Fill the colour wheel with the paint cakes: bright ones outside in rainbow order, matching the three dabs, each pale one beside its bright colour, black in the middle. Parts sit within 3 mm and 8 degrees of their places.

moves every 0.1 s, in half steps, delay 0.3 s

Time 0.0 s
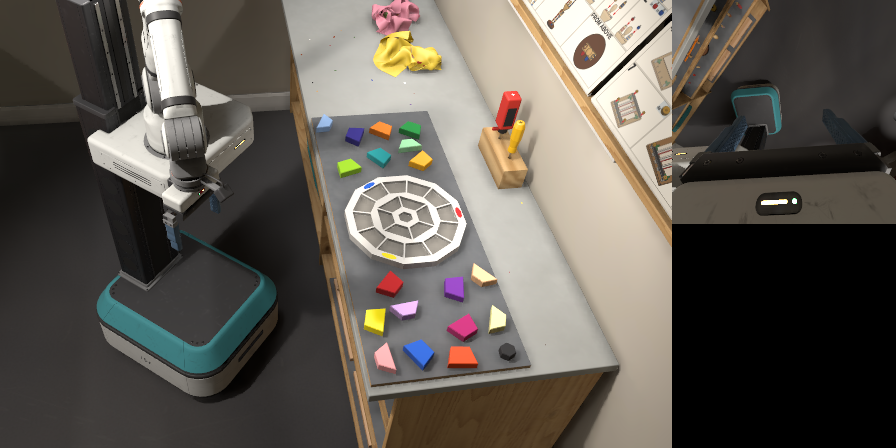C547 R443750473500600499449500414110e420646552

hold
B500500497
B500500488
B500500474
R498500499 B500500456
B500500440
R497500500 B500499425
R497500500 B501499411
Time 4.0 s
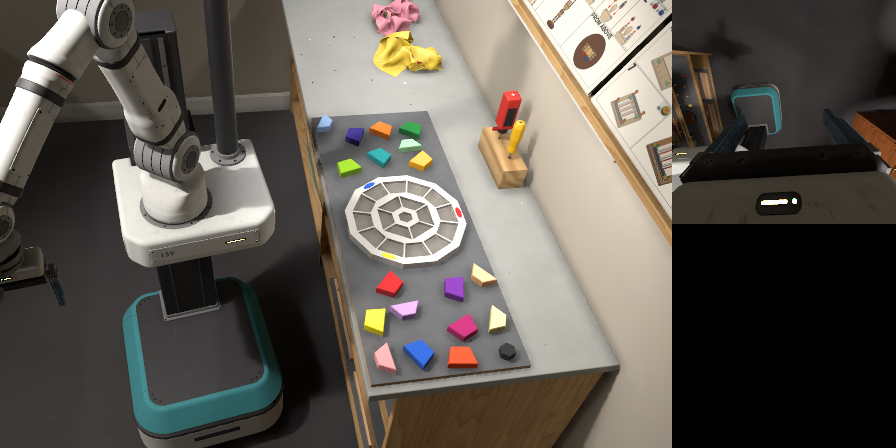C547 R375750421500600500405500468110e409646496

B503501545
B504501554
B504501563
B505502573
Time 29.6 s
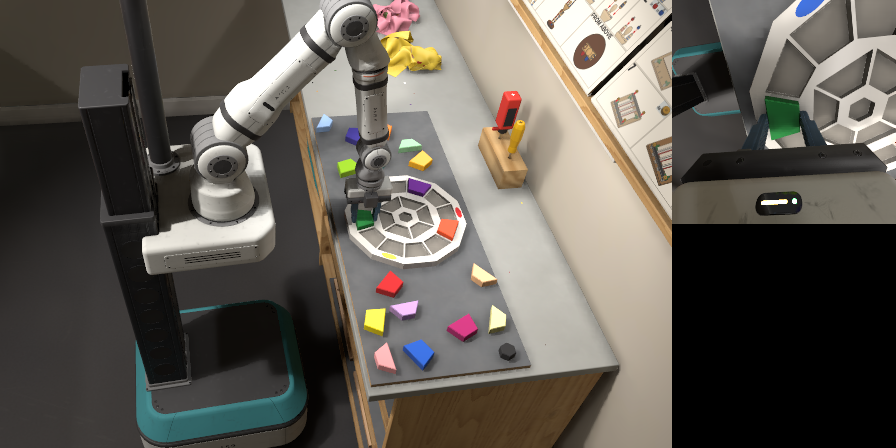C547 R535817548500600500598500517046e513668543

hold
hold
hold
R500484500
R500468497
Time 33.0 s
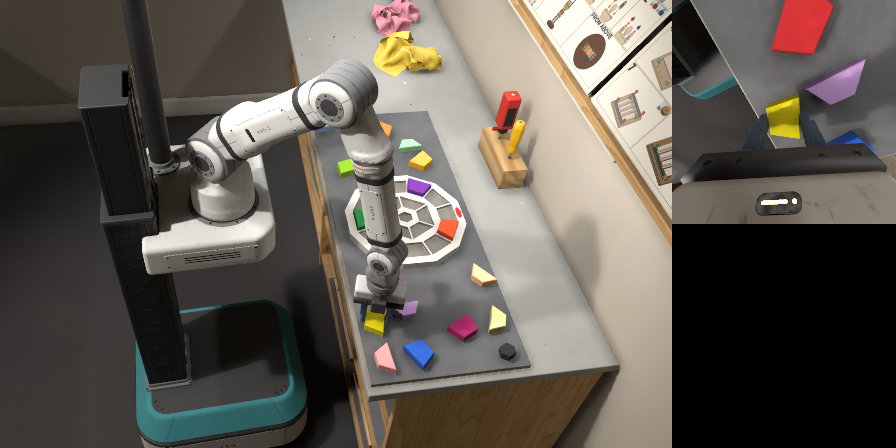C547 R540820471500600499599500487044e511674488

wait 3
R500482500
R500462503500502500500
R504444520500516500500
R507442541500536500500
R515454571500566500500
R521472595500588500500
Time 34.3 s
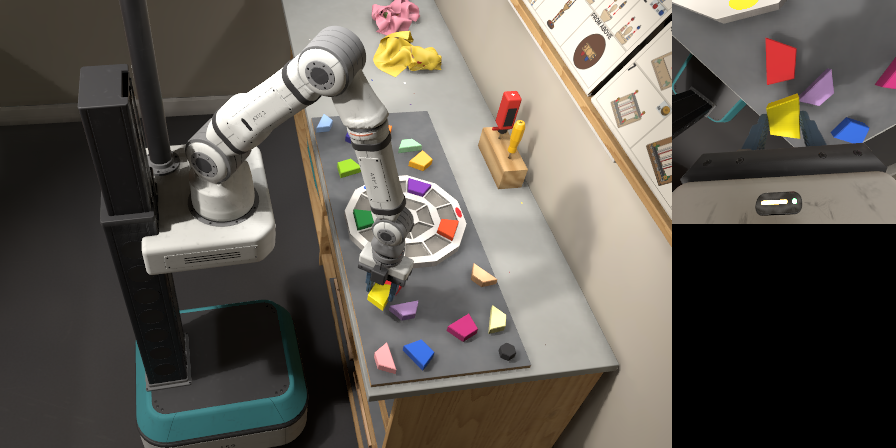C547 R543807486500600499581499441044e506664504

R525502614501606498500
R524504603501598498500
R518508580503576500500
R512512556503554500500
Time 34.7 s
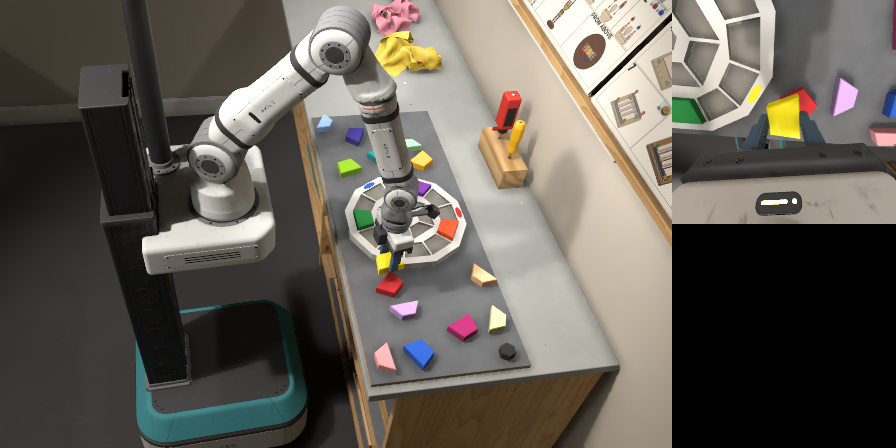C547 R549807510500600499517499401044e510664519

R506512529500530500500
R504510514500514500500
hold
hold
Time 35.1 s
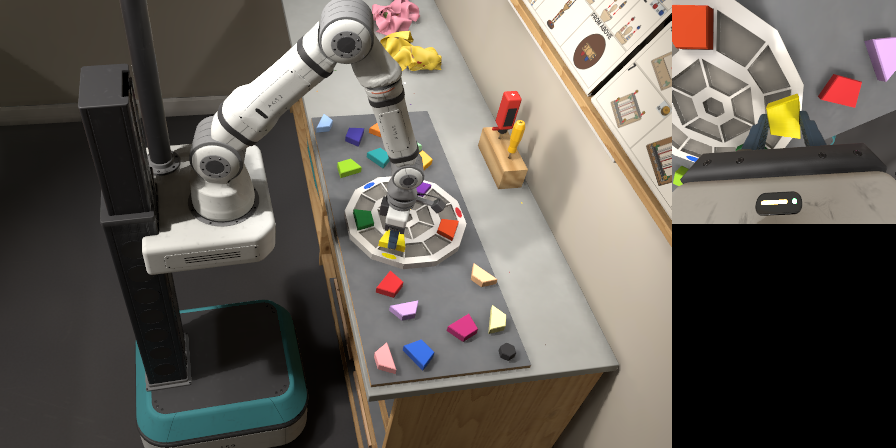C547 R553808525500600500469500405044e513666526

hold
hold
R500512500
R500526500
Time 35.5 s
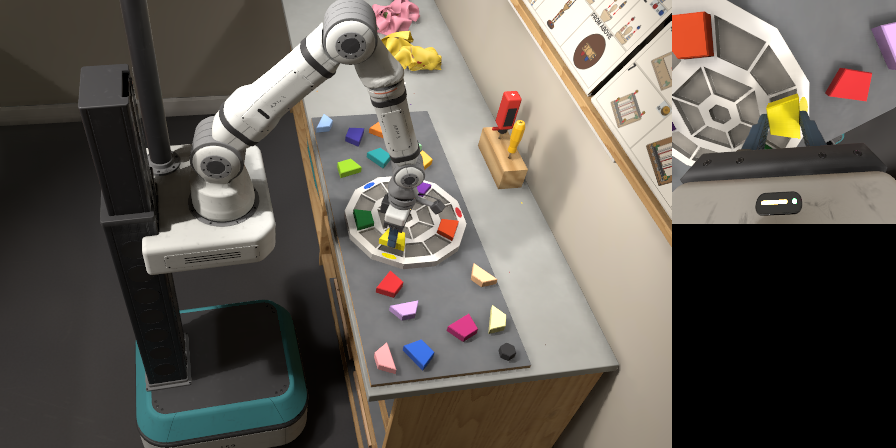C547 R553809526500600500466500406044e513666526

R501532498
R501528498500498500510
R498518499500498500506
R498512499
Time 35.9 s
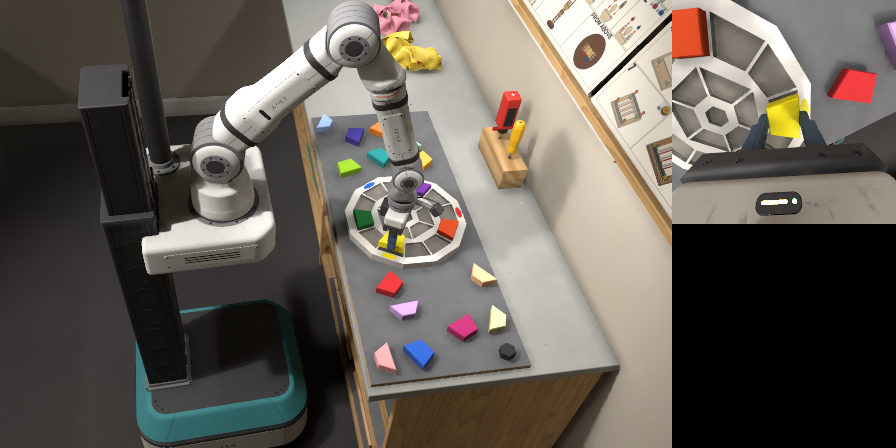C547 R553814526500600499466499406044e517669526

hold
hold
hold
hold
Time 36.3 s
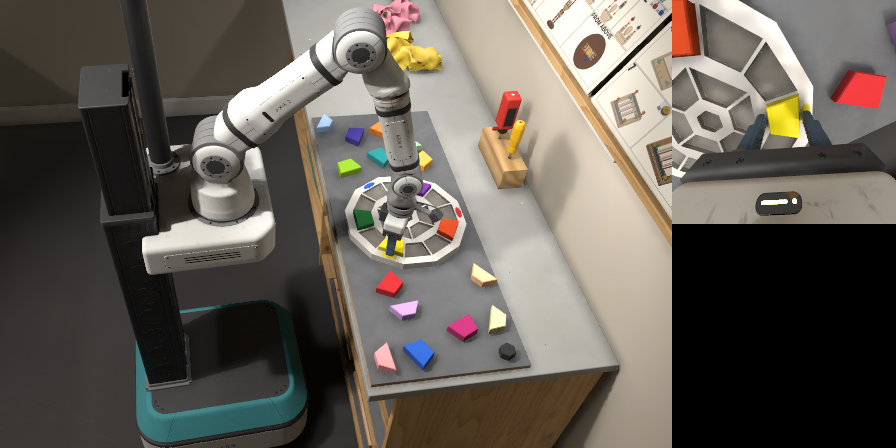C547 R553817526500600499467499406050e519671526

hold
R499482502
R501468498
R510464485500494500500
R525474466500484500509
R542484439500470500500
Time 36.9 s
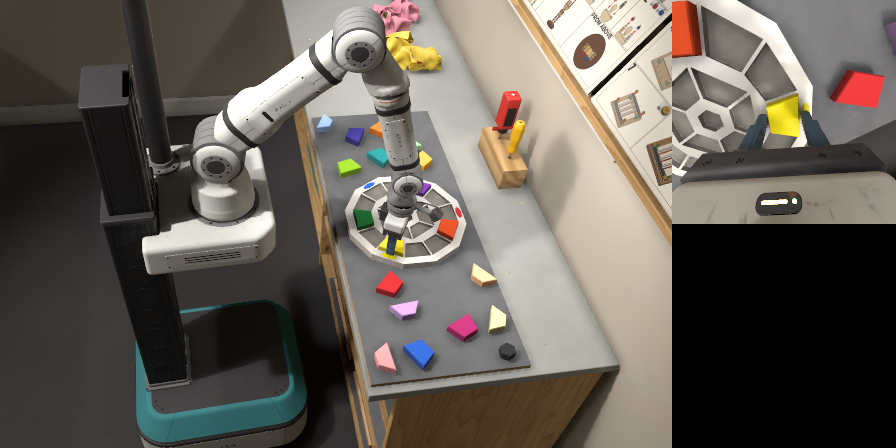C547 R553813526500600499467499406050e516669526

R554492420500460500500
R563496403500454500500
R567498399500452500500
R569500396500452500500
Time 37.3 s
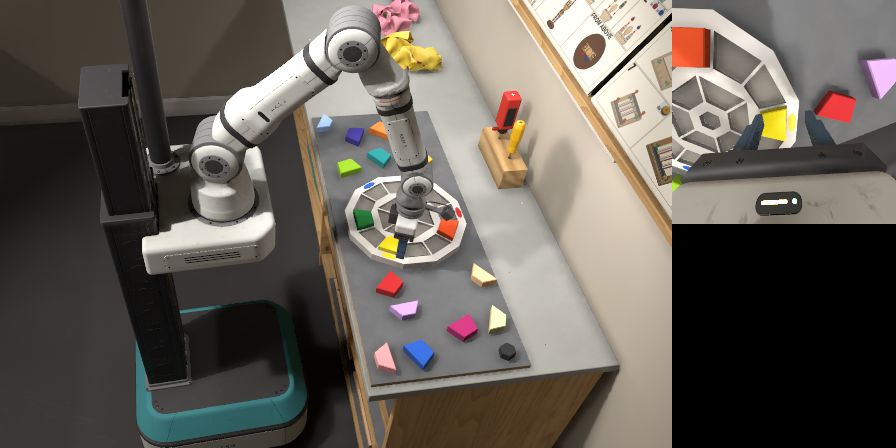C547 R560810515500600500484500401059e516669520

R571500397500452500500
R571500397500450500500
R569500399498450499500
R565502403498452499500
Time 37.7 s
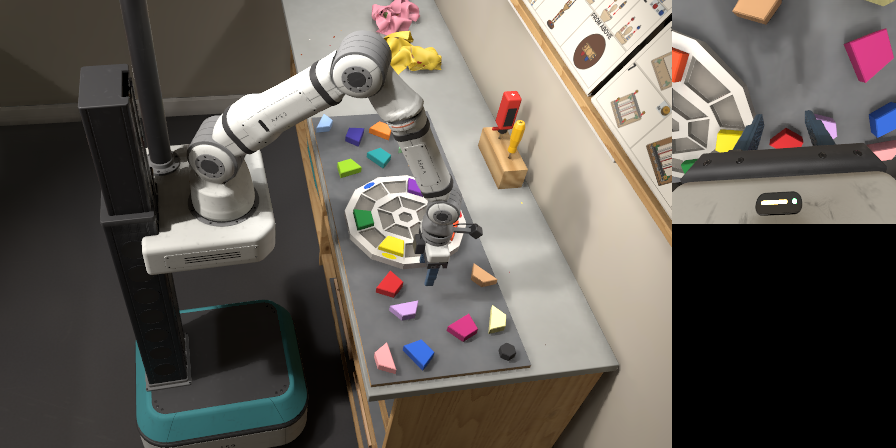C547 R574809494500600500518500402059e521676508

R559506411498458499500
R546512432500468500500
R531516452498478499500
R517516475498488499500
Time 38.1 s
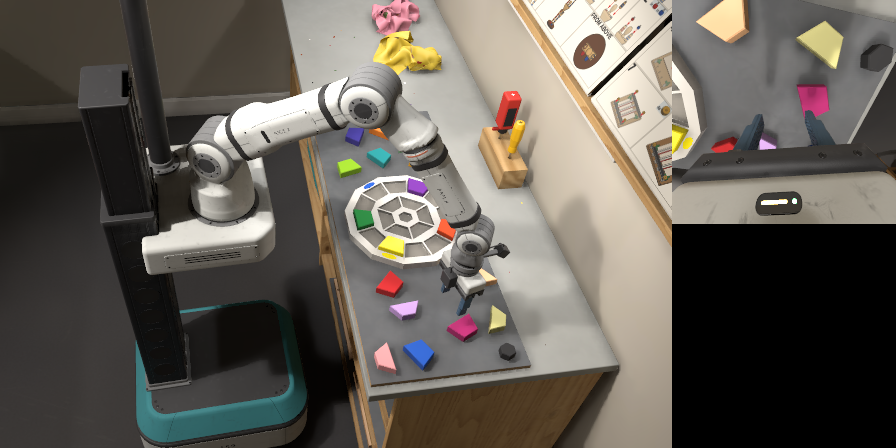C547 R586809477500600500546500411059e524683500

R506512490498494499500
R503508497
hold
hold
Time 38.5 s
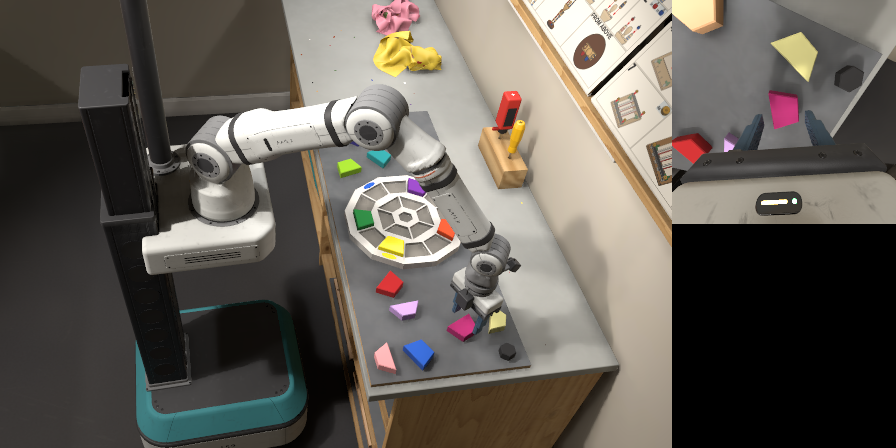C547 R591813468500600499558500419059e528691494

hold
R499514502
R499528502
R499532502
R502524501500500500460
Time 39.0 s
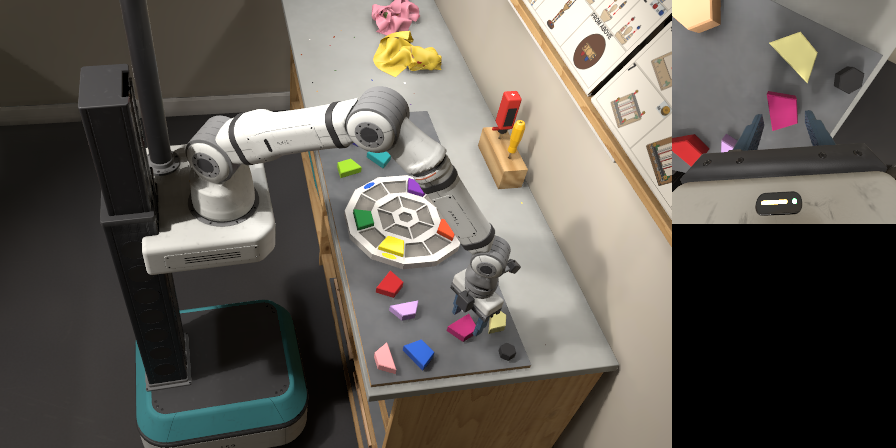C547 R592813468500600499558499419059e528691494

R500512500500500500460
R500506500500500500460
hold
R499500502500500500460
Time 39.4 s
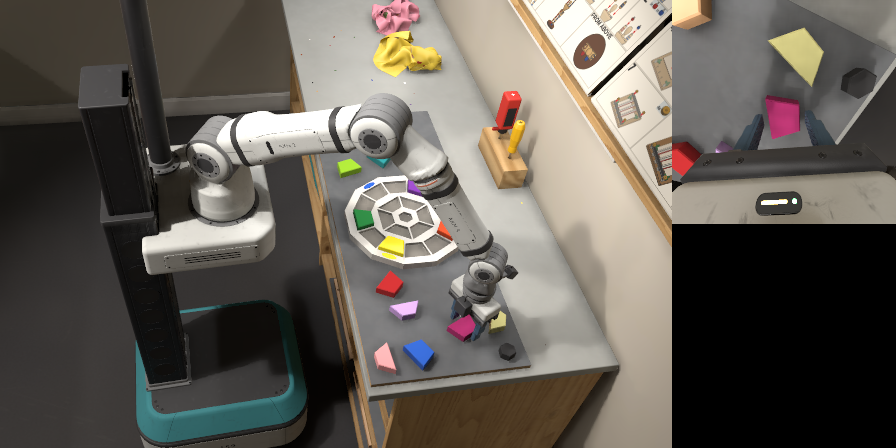C547 R592819468500600499558499419059e530695493

R500500500500500500490
R500500500500500500490
R500500500500500500490
hold
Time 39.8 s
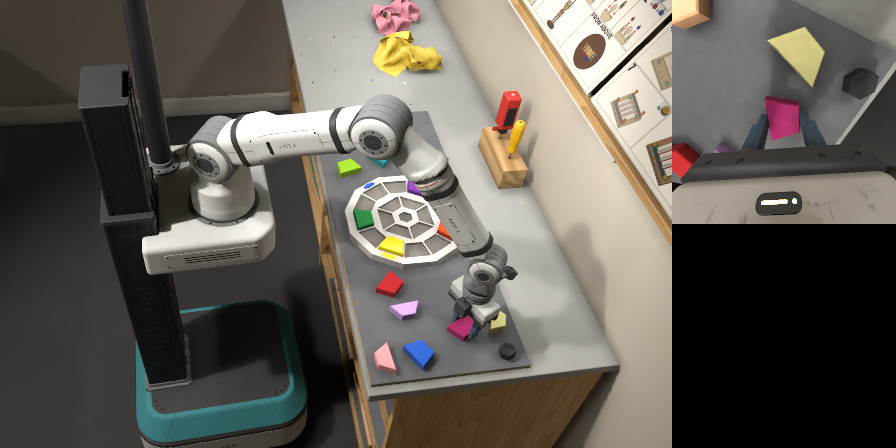C547 R592819468500600499558499419044e530695493

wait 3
R500482500
R499462504500502500500
R497442521500510500500
R496438544500518500500
R496450578500532500500
R492470607500544500500
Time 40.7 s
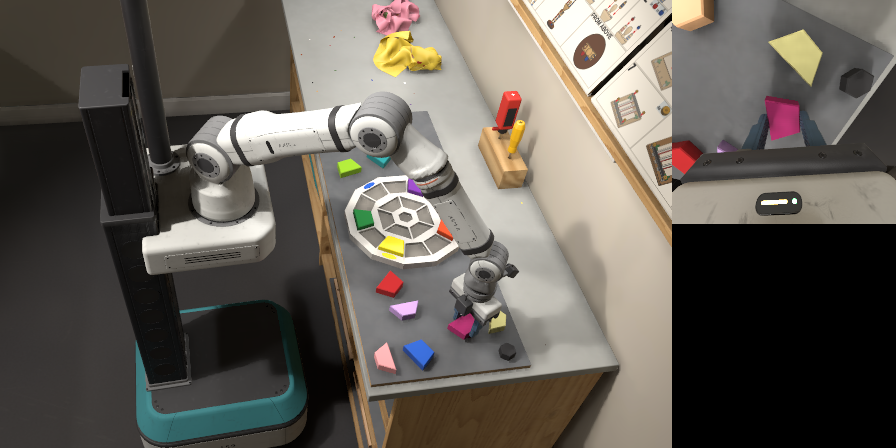C547 R591815469500600499558499418044e528691495

R489488626500552500500
R489496631500554500500
R488500633502556501500
R490500634501556498500
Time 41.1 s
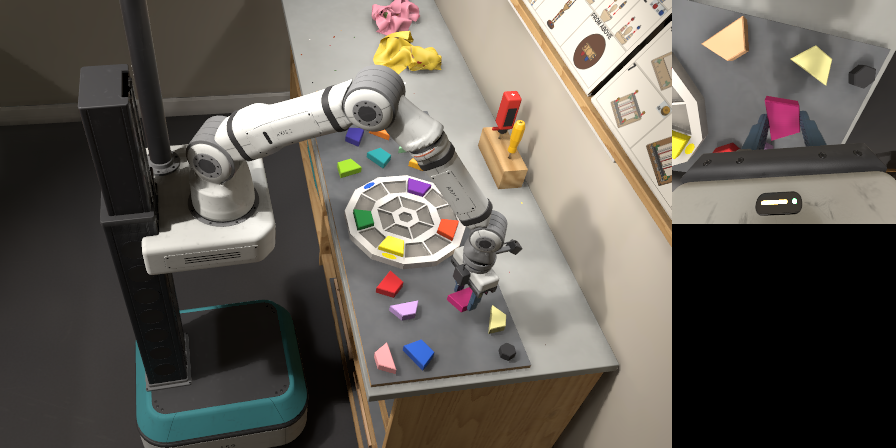C547 R590806486500600499536499407044e526682506

R488500636501556498500
R488498636500556500500
R490498634502558501500
R490500634502558501500
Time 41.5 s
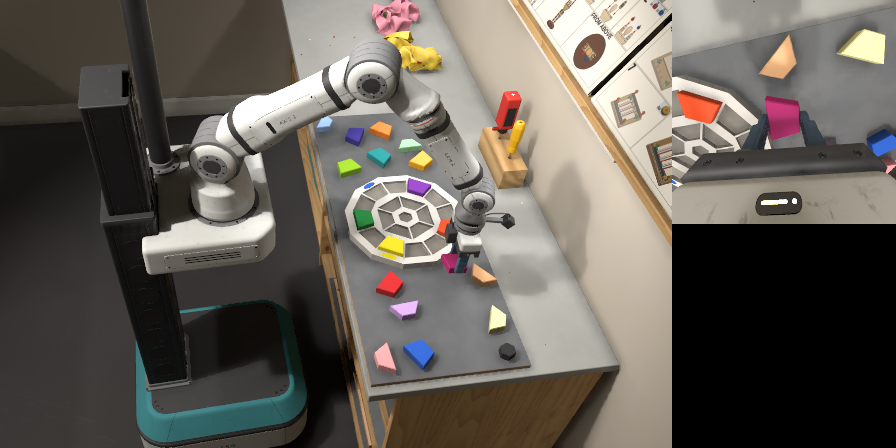C547 R589806509500600499503499400044e525679517

R490500634501556498500
R489500631501556498500
R489502626501554498500
R491504614500548500500
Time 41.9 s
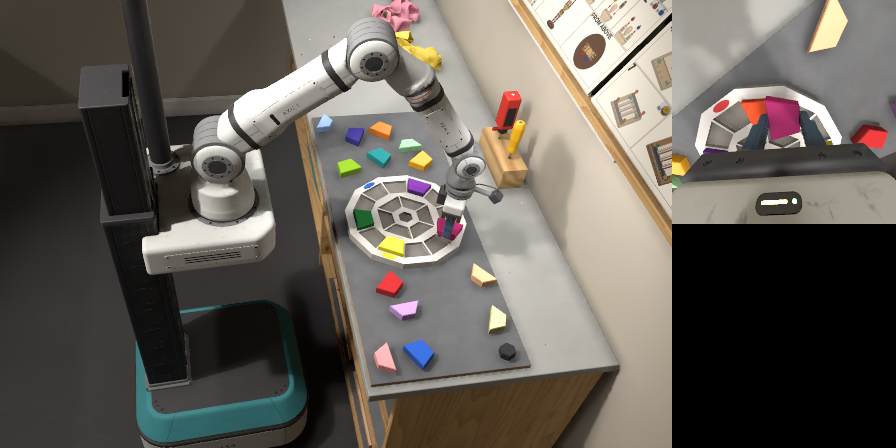C547 R586806540500600499459499409044e524678536

R494508590500536500500
R497510561500526500500
R498510530503516500500
R499508513
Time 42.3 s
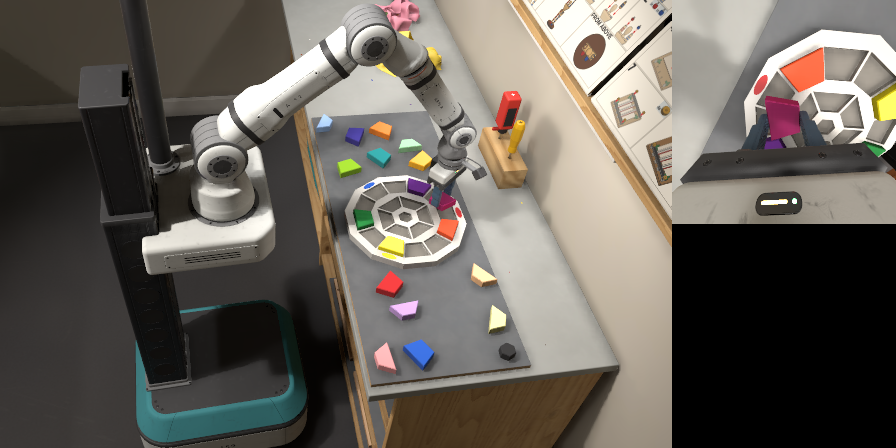C547 R585807565500600499430499429044e523681549

hold
R499502502
hold
hold
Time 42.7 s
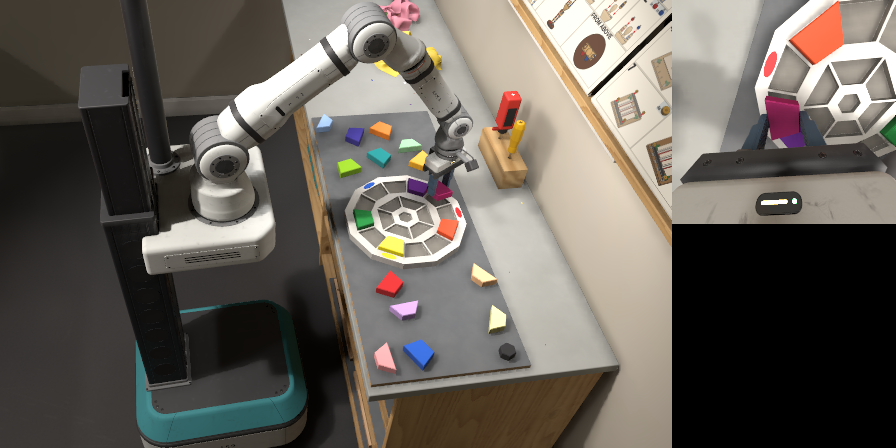C547 R584809571500600500424500436044e524682551

hold
R501512498
R500526500
R500532500
R500528500498500499510
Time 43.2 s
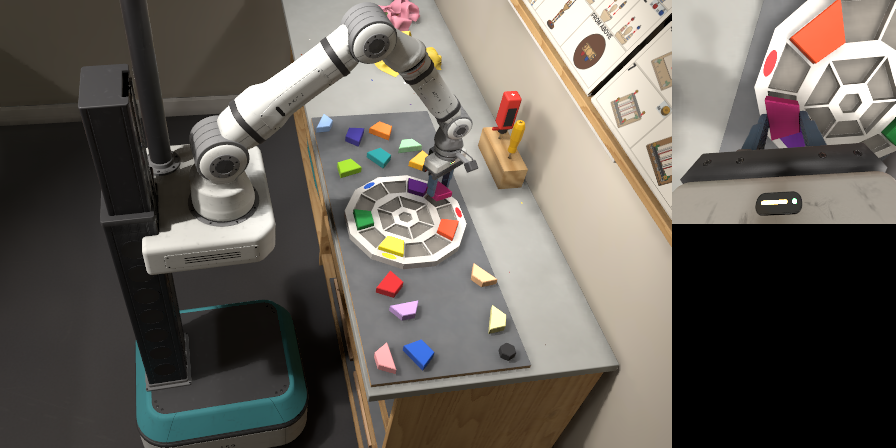C547 R584809571500600500424500435044e524683551

R498518499498500499506
R500510500500500500500
R500504500
hold
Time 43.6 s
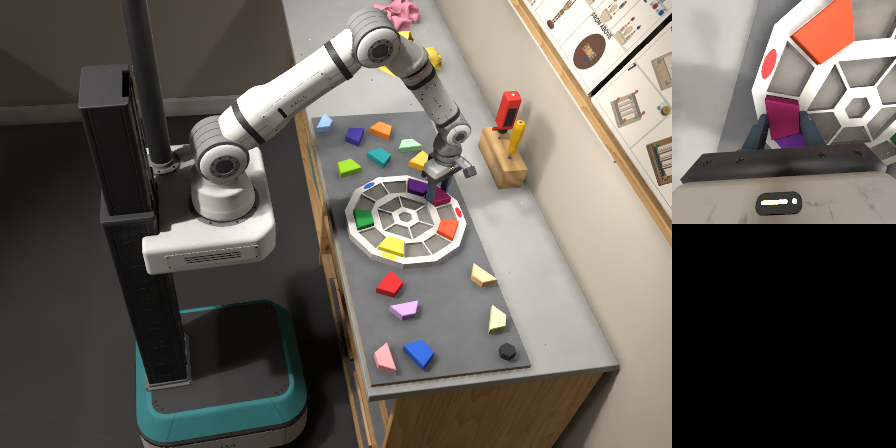C547 R584816571500600499424500435045e527686552

hold
hold
hold
hold
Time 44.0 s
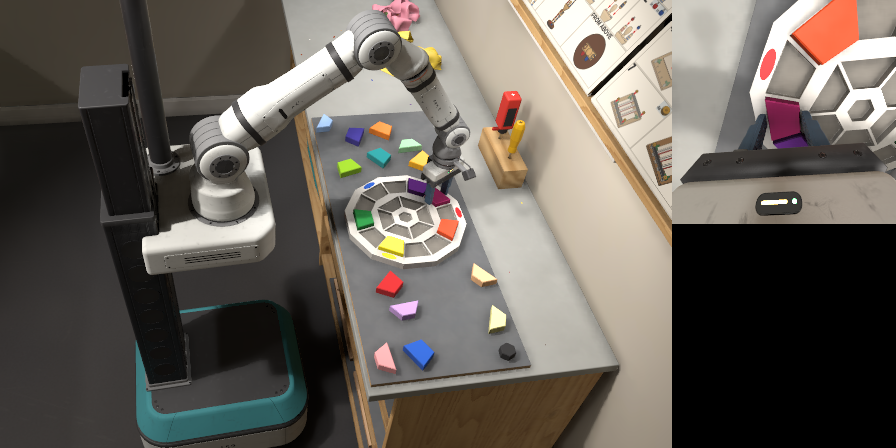C547 R584817571500600500424500435050e527687552

R500482500
R497468503
R490464521500498500500
R479474543500494500509
R466484576500488500500
R453490603500484500500
R443496620500482500500
